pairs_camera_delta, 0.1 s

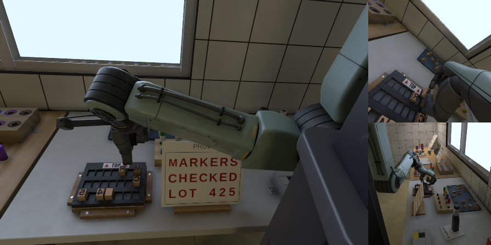R -139 86 583, 2 85 53, -7 -53 85, 7, tips 22 38 128, 24 73 131, 8 54 76, -13 51 67. Base. Camera 470, 8 -84 -54

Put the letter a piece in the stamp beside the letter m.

position x=+3 y=+15 z=-4 rotation rx=-1.1 ry=+0.6 rz=+0.4 grip=-7 thumb thumb_x=+1 thumb_y=+8 thumb_z=-3 index index_x=+1 index_y=-7 index_z=-3 middle middle_x=+0 middle_y=-1 middle_z=+1 ring ring_x=+0 ring_y=-1 ring_z=+1 | base forward=+0 left=+0 turn_left=+0.0
